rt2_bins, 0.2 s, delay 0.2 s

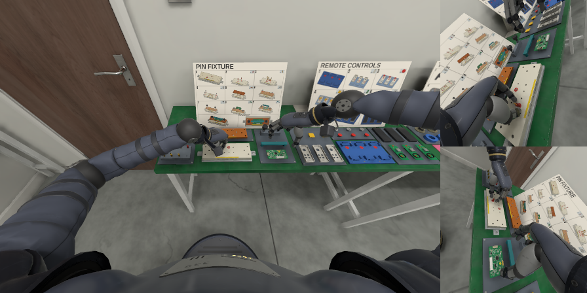R 498 -243 916, 0 0 -100, 56 83 0, 74, tips 15 2 125, 23 91 125, 7 91 125, -10 40 66, -22 39 59. L 498 1 847, 4 -3 -100, -72 70 -5, 5, tips 15 -32 125, 15 -61 126, 6 -44 71, -10 -41 64, -22 -40 58. Base. Head 0 52. Camera 125 0 1348, 62 0 -79, 0 -100 0

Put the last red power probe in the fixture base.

0 128 128 128 128 128 128 59 128 128 128 128 128 128 128 128 128 128 128 128 128 128 128 132 147 136 130 129 128 238 128 128 128 128 128 128 128 128 129 128 129 128 129 128 129 128 128 128 128 128
